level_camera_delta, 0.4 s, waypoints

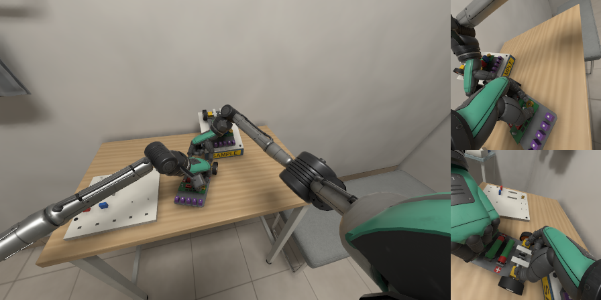R -85 444 470, -4 94 -33, -99 0 12, 37, tips 16 11 124, 15 82 126, 6 43 75, -10 40 66, -21 39 59. L -65 447 353, 0 100 1, -61 0 -79, 4, tips 17 -33 124, 15 -61 125, 7 -44 65, -9 -40 59, -21 -40 53. Base. Head -24 34. Camera 1345, 2 63 78, 100 -4 0

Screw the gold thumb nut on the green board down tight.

R502509500500500500499t496501500i500500500m500500500r500501500l500500500 L501501501499523499502t500502500i500499500m500500501r500500501l500501500 B500500500 E501500
